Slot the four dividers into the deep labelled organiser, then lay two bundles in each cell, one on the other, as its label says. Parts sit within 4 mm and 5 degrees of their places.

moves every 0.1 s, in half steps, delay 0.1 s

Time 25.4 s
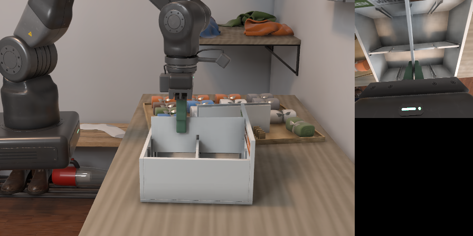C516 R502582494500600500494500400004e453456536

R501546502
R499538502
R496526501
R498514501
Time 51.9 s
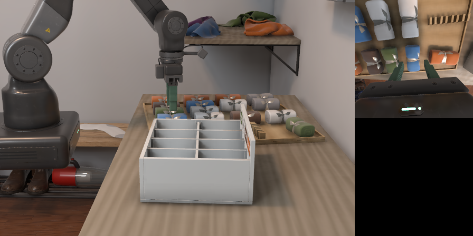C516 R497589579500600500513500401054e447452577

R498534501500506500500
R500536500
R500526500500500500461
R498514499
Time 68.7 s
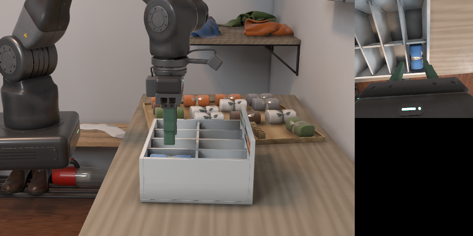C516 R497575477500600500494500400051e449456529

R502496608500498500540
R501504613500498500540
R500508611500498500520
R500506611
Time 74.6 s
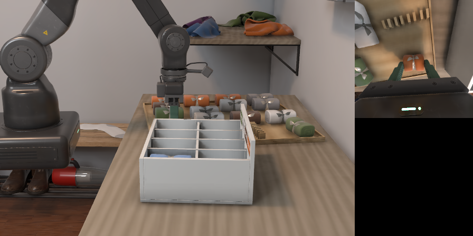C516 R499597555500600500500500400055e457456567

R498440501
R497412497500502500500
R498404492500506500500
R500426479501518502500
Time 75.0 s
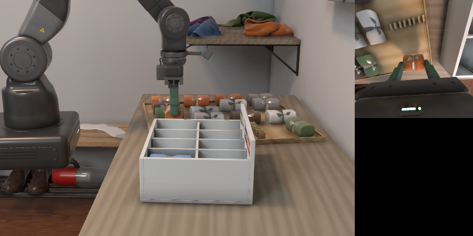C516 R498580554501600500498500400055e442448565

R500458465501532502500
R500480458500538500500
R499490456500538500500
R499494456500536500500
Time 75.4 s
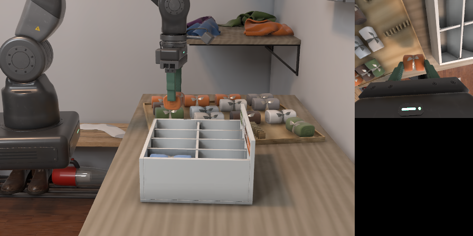C516 R499573546500600500472500404055e438447561

R498494459500536500500
R498496459498538501500
R500498458498538501500
R500500458500538500500
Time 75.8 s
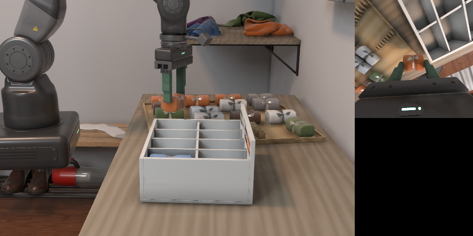C516 R499573537500600500446500416055e439447557

R498500459500538500500
R498500459500536500500
R498500459498536499500
R500500458498538499500
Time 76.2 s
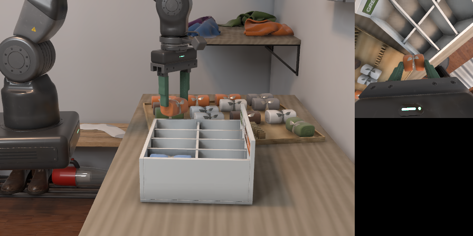C516 R499573527500600500424500435055e440448554

R500498458500538500500
R498500459500538500500
R498500459500536500500
R498500459500536500500
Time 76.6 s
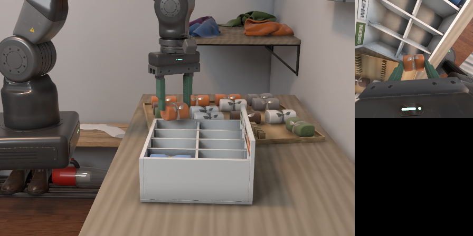C516 R499573518500600500409500459055e442449550

R498500459500538500500
R498500459498538501500
R498498459498536501500
R499500463500534500500
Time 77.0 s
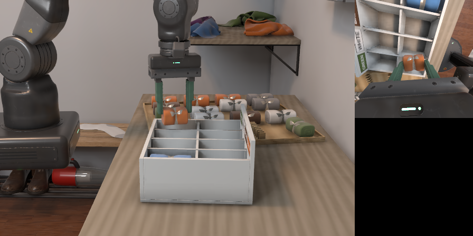C516 R499573509500600500401500487055e444450545

R498500467499530498500
R499498475499522498500
R498498486500514500500
R498500494
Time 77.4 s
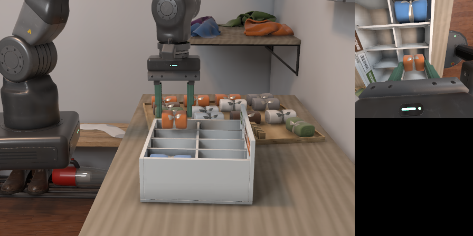C516 R499573503500600500400500505055e445451543

R499500498498502501500
hold
hold
hold
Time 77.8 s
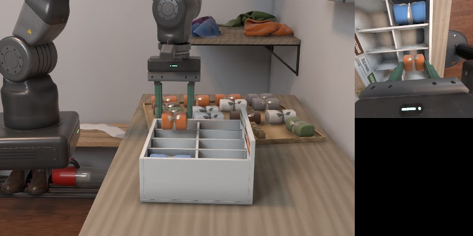C516 R499573502500600500400500506055e445451543

hold
R499518502
R499540502
R499550502
R498552501
R498552501
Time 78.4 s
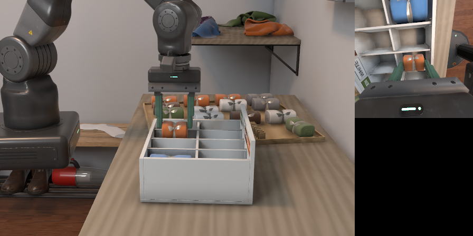C516 R499582503500600500400500506055e452455540

R498550501
R498540501
R498528501502502499510
R499514502502502499509
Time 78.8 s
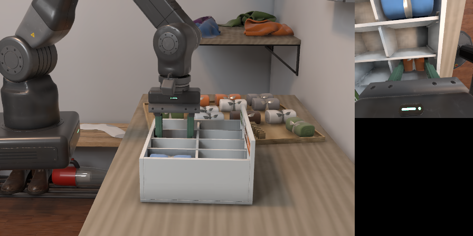C516 R499593502500600500400500506055e458459537

R499504502
hold
hold
hold
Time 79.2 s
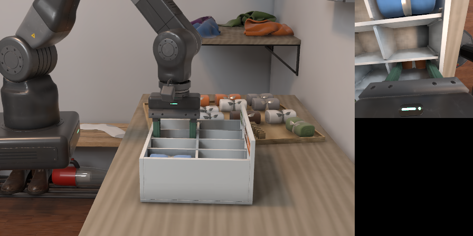C516 R499594503500600501400500507064e458459537

R498500501
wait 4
R497500503
hold
hold
hold
R499472502
R499442502
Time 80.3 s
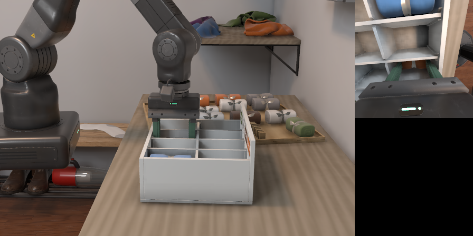C516 R499593503500600501400500507064e457458537

R500416506
R503410518500498500532
R516440552498496501500
R526480584500494500500
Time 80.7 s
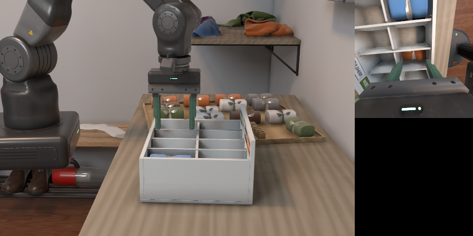C516 R500576506500600500400500506064e446451545

R530506599500492500500
R531516601500492500500
R529520602500492500500
R528520600502492499500
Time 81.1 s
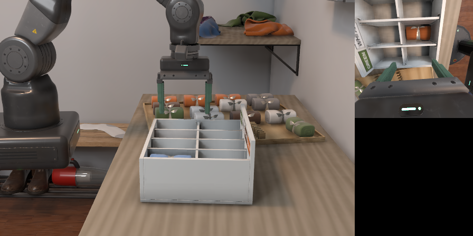C516 R506578527500600499400500500096e449451554

R530518599502494499500
R531520601502494499500
R531520601502492499500
R530520599502492499500
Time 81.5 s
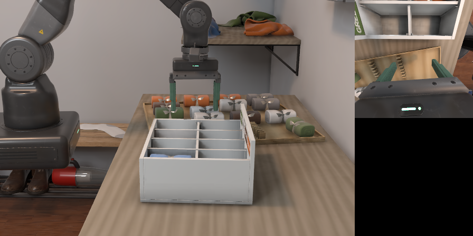C516 R513582549500600500400500495096e454454564

R530520599500492500500
R530518598499492498500
R528516592501494498500
R522516579502494499500
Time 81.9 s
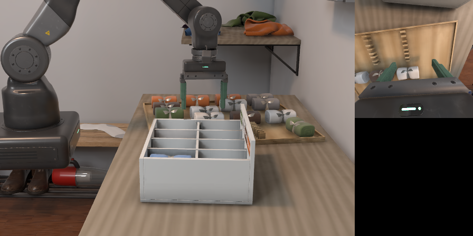C516 R520586571500600499401500489096e460458575

R517510557
R510506534502498499500
R503502516
R500500506
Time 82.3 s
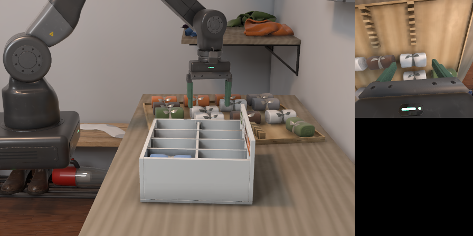C516 R523589582500600500401500486096e462461580

hold
hold
hold
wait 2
R499498496
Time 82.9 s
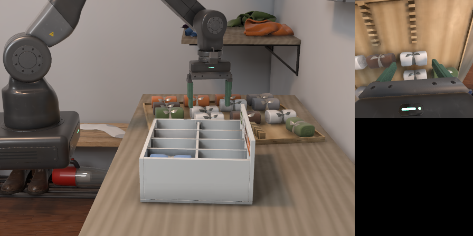C516 R523589583500600500401500486096e462461580

hold
hold
hold
R498518501
R498536501500498500500
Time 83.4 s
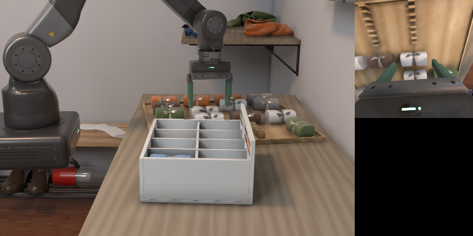C516 R524589583500600500401500486096e463461580

R498536501
R498526499
R498514499
hold
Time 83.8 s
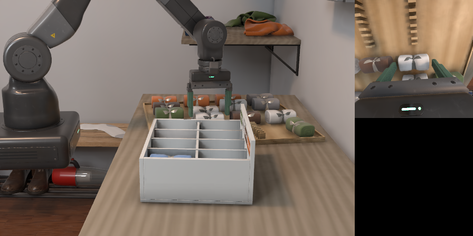C516 R523596583500600500401500485096e467464581

hold
R498498501500500500460
R500500500500500500460
R499500498500500500460
hold
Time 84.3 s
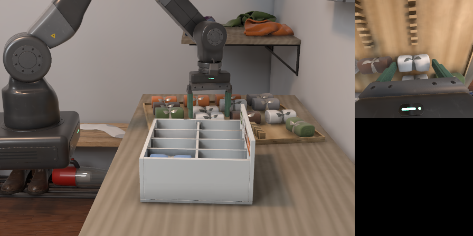C516 R524597583500600500401500485096e467465581

R498498499500500500460
R498500501500500500490
R498500501500500500490
R498502501500500500490
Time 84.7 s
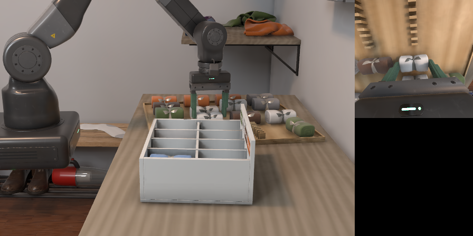C516 R524596583500600500401500485073e467464581

R498502501500500500490
R498500499500500500466
hold
hold
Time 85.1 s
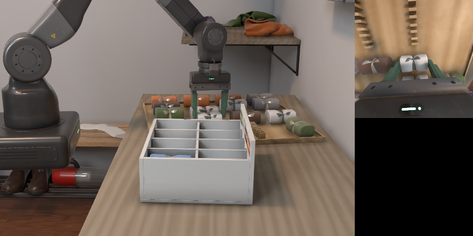C516 R523597583500600500401500485069e467465581

hold
R500502500
hold
hold
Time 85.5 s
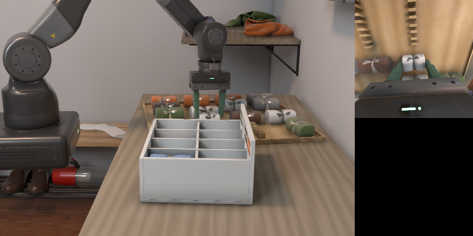C516 R523596583499600500401499485058e467465581

R500476500
R499448498
R497418497
R495408489501502498500
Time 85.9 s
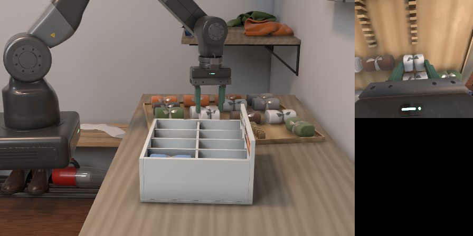C516 R523589582499600500401499485055e461460579

R484424461499504498500
R473452431500506500500
R467476412501508502500
R463490405501508502500
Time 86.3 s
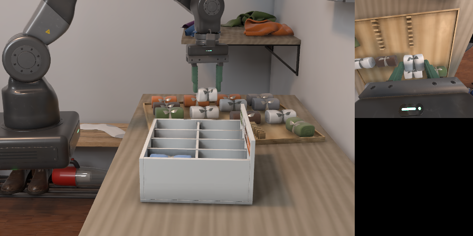C516 R520575572500600500401501489054e451453571

R460496403498508501500
R460496403498510499500
R463496405499510498500
R463498405500508500500
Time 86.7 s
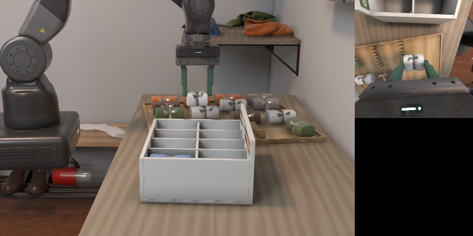C516 R511574551501600500400501496054e446450562

R462496403498508501500
R463496405498508501500
R466498414498508501500
R471498425498508501500
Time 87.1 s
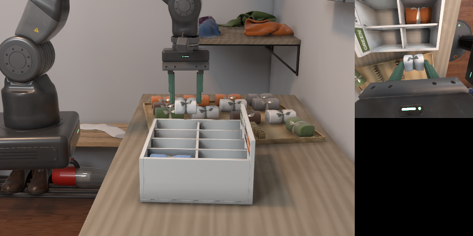C516 R504573530500600501400500502054e443449553

R477498446
R486498469498502501500
R493498485
R496498495500502500500
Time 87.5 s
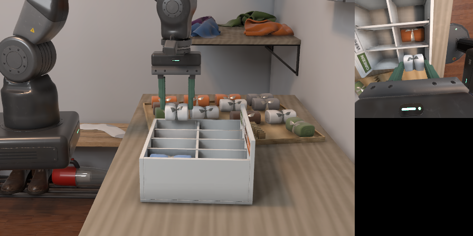C516 R500573519500600500400500505054e442449550

R498500499
hold
hold
hold
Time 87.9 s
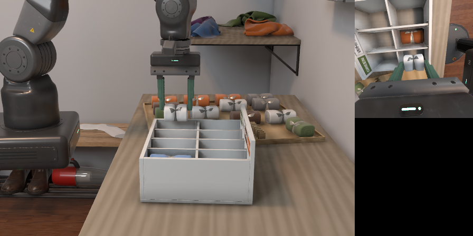C516 R500573519500600500400500506054e442449550

hold
hold
R499498502
hold
R499498502
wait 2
R498520501
R500542500
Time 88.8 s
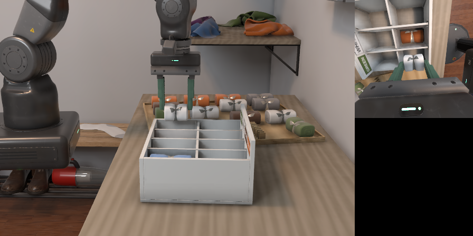C516 R500574519500600500400500506054e444449550

R500552500
R500550500
R498552501
R498550501
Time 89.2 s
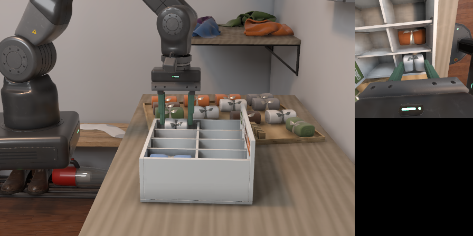C516 R500585519500600500400500506054e453454547

R498540501
R498528501500500500510
R498516501500500500509
hold
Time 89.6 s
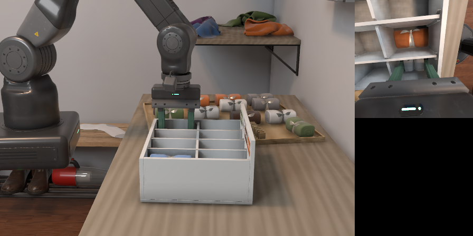C516 R500594519500600500400500506054e458457546

R498500501
hold
hold
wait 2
R498474501
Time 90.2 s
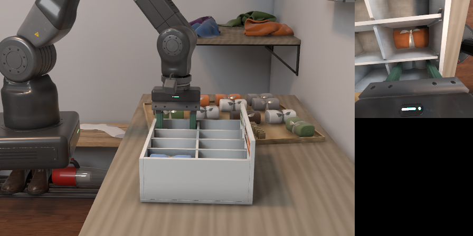C516 R500594519500600500400500506063e458457546

R499446502
R497420505
R498412515500498500533
R496438547500496500500
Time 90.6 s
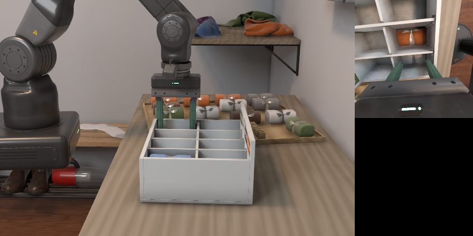C516 R500581520500600500400500506063e446450550

R493474580500494500500
R492502597500492500500
R493514600500492500500
R493520600500494500500
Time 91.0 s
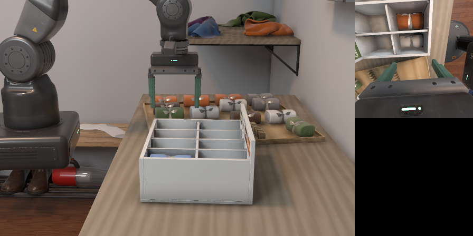C516 R498576537500600500400500501096e441448558

R493520600502494499500
R491520601502492499500
R491522601502492499500
R494522602502492499500
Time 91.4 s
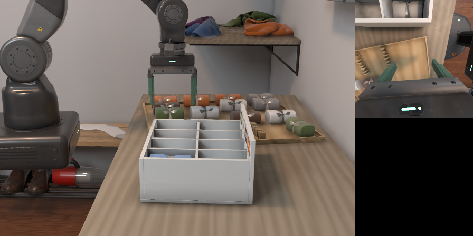C516 R497581559500600499400500495096e442448568

R493520600500492500500
R493520600500494500500
R492520598502494501500
R494518592502492501500
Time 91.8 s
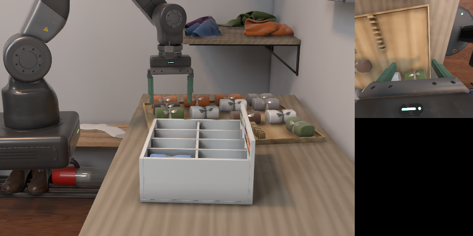C516 R495585581500600499400500490096e444450579

R495516579502494499500
R496512556502496499500
R496508535
R497504518
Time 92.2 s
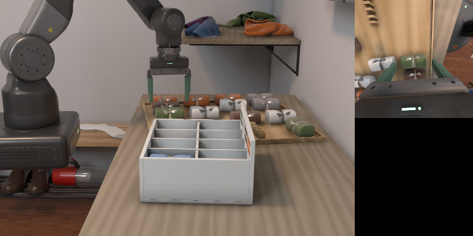C516 R494588596500600499401500486096e445453586

hold
hold
hold
hold
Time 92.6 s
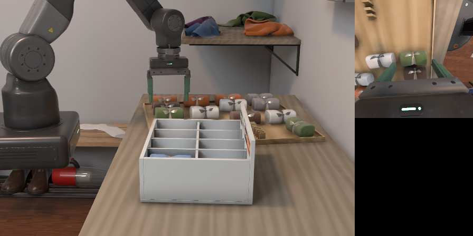C516 R494589598500600500401500486096e445453586

hold
R499498498
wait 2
R499518498500496500500
R499536496
R499538498500498500500
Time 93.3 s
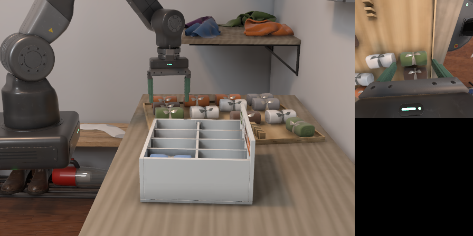C516 R494591598500600500401500484096e448455588

R499528498
R498514499
hold
hold
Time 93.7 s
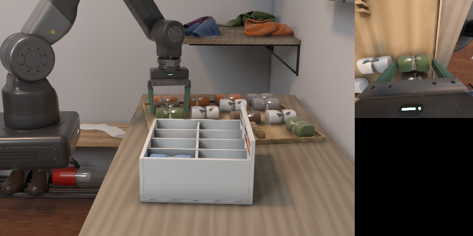C516 R494597597500600500401500484096e451457590

R499500498500500500460
R499500498500500500460
R500500500500500500460
R498500501500500500460
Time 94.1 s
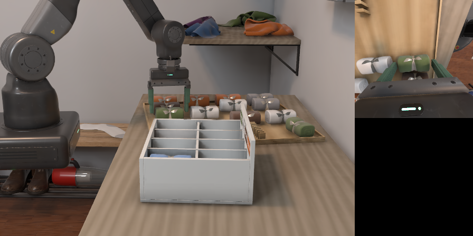C516 R494597597500600500401500484084e451457590

R498500499500500500490
R498502499500500500490
R498502499500500500490
R499502498500500500490
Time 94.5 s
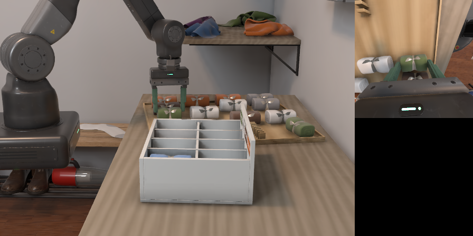C516 R494597597500600500401500484068e451457590

R499502498502500499490
R500500500502500499468
hold
hold
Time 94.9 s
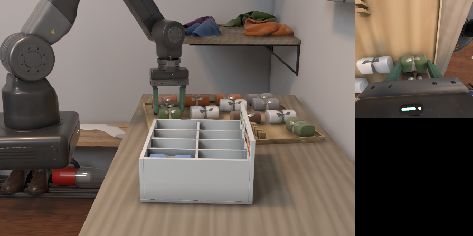C516 R494597597500600500401500484063e451457590

hold
R498502499
hold
R498486499
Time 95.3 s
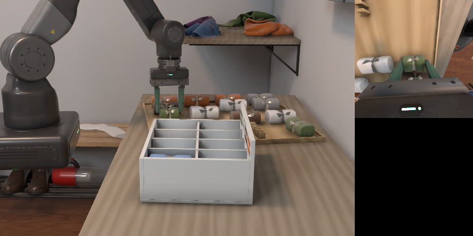C516 R495597597500600500401500484056e451457590

R498458499
R499428496
R500404492
R510410470500502500500
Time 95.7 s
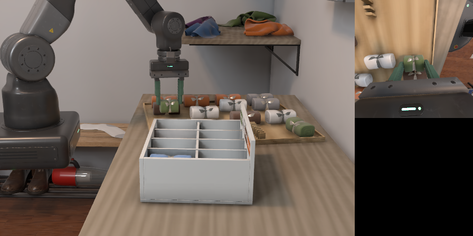C516 R494585597500600500401500484054e440450583

R523436437498504501500
R533462410498506501500
R539476400500508500500
R537484397500508500500
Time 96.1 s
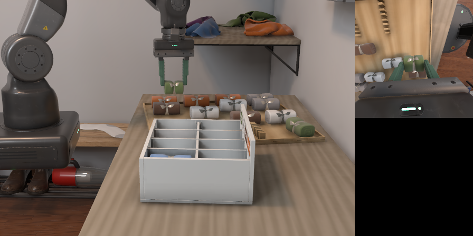C516 R500573582500600501401500487054e437447573

R537486397498508499500
R537486397498508499500
R539486396498510499500
R537486397498510501500
